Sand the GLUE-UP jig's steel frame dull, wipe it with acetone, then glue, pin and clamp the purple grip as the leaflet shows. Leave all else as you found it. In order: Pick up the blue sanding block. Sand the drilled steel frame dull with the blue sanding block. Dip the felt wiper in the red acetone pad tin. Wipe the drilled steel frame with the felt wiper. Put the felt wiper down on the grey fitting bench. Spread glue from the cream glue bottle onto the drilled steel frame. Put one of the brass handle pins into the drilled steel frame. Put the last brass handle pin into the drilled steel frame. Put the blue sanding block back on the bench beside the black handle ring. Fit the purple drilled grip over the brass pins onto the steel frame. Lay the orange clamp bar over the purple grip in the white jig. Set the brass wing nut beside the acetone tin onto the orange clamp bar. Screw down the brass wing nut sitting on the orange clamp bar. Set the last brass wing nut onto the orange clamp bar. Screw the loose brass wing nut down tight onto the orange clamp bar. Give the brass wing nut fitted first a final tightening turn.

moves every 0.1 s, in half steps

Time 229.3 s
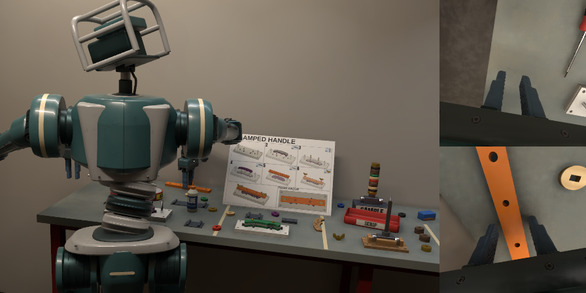C513 R474648708500600500463500407045e515574649 L366626655500600500599500483023e320588598

hold
hold
R500498500500500500474
hold
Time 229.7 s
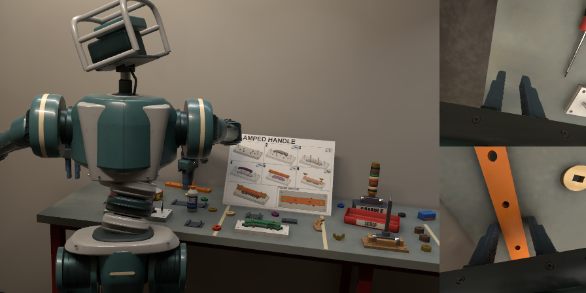C513 R474649708500600500463500407039e515574649 L366626655500600500599500483023e320588598

hold
hold
hold
hold
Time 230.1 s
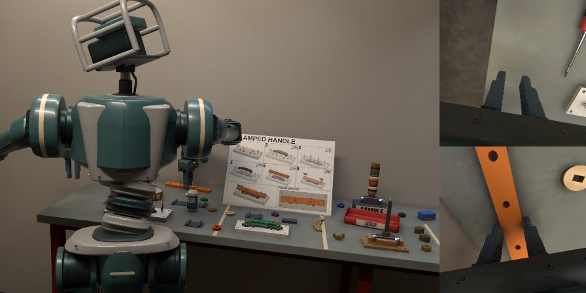C513 R474649709500600500463500407029e515574649 L366626655500600500599500483023e320588598

R498468498
R495436488500498500500
R482422459
R468428426500496500500
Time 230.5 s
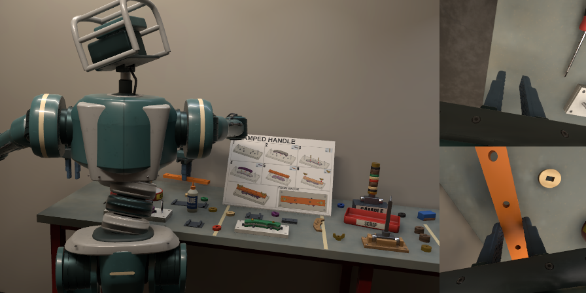C513 R471636702500600501464501407029e520569648 L366626655500600500599500483023e320588598

R460434405500494500500
R456444397498492500500
R452460391498492500500e518476493
R449474385498494500500
